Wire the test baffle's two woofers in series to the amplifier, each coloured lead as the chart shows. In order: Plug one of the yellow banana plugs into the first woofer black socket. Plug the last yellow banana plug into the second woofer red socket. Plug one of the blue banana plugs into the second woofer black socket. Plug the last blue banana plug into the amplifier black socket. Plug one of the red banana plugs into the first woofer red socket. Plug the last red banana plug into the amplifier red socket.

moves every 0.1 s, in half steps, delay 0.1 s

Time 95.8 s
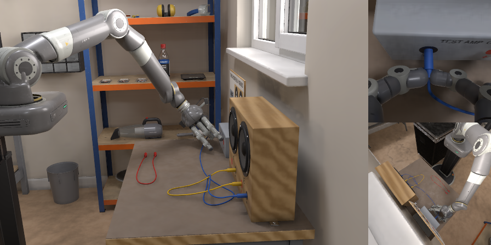C515 R526623639568573491497492400000t500486657i530598675m500509659r470595676e431499599

hold
R501496498
hold
hold
Rt500513492i500502499m500481487r500503499
Rt500506496i500512493m500492494r500514493
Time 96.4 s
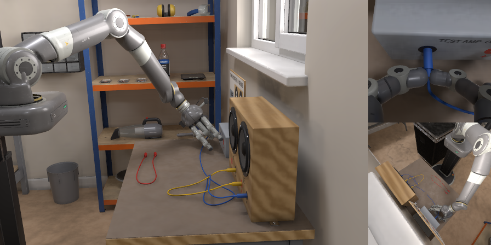C515 R526622639568573491496491400000t500486658i530598675m500509660r470596676e431499599

Rt500497500i500516490m500505499r500517491
Rt500493501i500522485m500510501r500520487
Rt500493501i500515489m500510501r500516489
Rt500494500i500510491r500513490
Rt500498499i500504496m500502500
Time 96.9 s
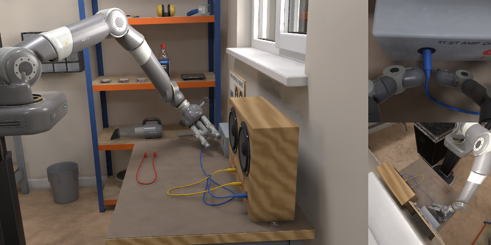C515 R526622639568572491496492400016t500479658i530621660m500519660r470622660e430498599

Ri500504496
Rt500501500i500503497
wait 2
R487482501i500503497
R473464500500498500500i500503497
R451456492499490502500i500503497
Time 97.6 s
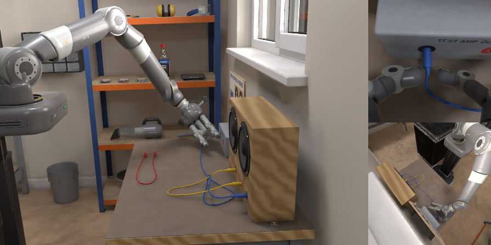C515 R523618639569572492497492400016t500479658i530618663m500519660r470624658e428494598

R438462480499482502500i500503497
R441476472499474504500
R447492471497468510500
R454498472497466515500
R458498469495468516500i500506495
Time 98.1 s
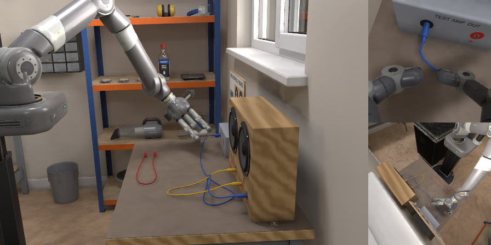C515 R507612633564577508524491403016t500479658i530616665m500519660r470624658e420477594

R457498471493468517500
R457498474493468517500
R459498475493468517500i500505496
R460498473492466514500i500505496
R457498474493466513500i500505496
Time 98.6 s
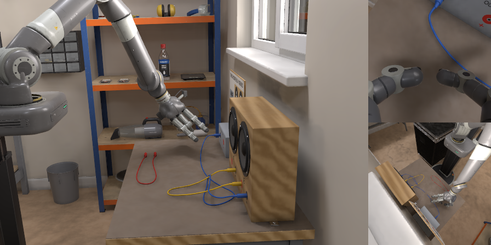C515 R495612626548586520554489416016t500479658i530621661m500519660r470624658e424467581

R456498473493466510500i500504496
R456498473495464506500
R456498473499464502500i500503497
R458500472504464498500e548494406
R459500475507464497500
